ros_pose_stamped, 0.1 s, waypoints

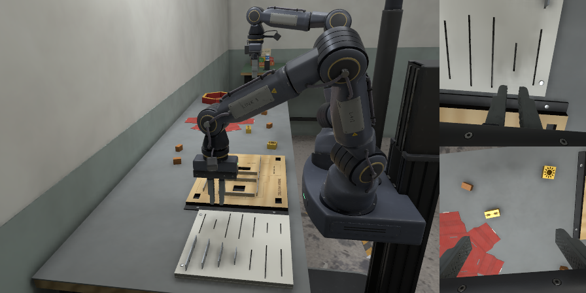R 373 -361 276, 0 0 -100, 0 100 0, 110. L 429 304 51, 0 0 -100, 100 0 0, 14. Base. Camera 281 1065 512, 16 -91 -37, -99 -17 -3
right_pose: {position: {x: 0.3730, y: -0.3612, z: 0.2764}, orientation: {x: 0.000, y: -1.000, z: 0.000, w: 0.001}}
right_gripper: {position: 0.1100}
left_pose: {position: {x: 0.4290, y: 0.3044, z: 0.0507}, orientation: {x: -0.705, y: -0.709, z: -0.001, w: 0.001}}
left_gripper: {position: 0.0141}
base: {forward: 0.0000, left: 0.0000, turn_left: 0.000}

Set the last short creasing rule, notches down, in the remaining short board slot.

right_pose: {position: {x: 0.3732, y: -0.3612, z: 0.2763}, orientation: {x: 0.000, y: -1.000, z: 0.000, w: 0.001}}
left_pose: {position: {x: 0.3970, y: 0.3783, z: 0.0501}, orientation: {x: -0.702, y: -0.713, z: -0.001, w: -0.001}}
base: {forward: -0.0001, left: -0.0002, turn_left: 0.001}
